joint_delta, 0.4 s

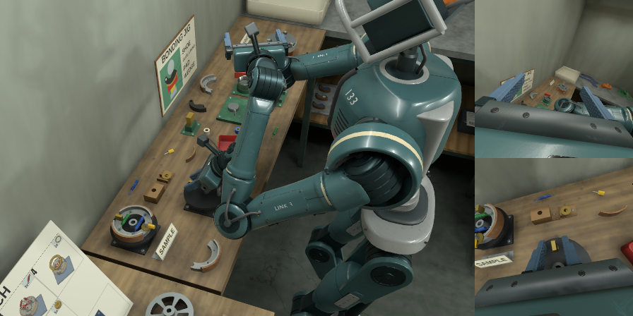R joints 70 0 -100 86 -154 82 98, 503 79 890, 69 -1 -72, -2 -100 0, 32. L joints 53 11 -28 134 -126 71 19, 376 -55 1298, 40 -91 -7, -92 -40 2, 110. Torso joints 442. Base. Camera 102 923 1888, 22 -68 -70, -95 -31 0

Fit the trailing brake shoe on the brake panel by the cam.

R518500494509517503507504
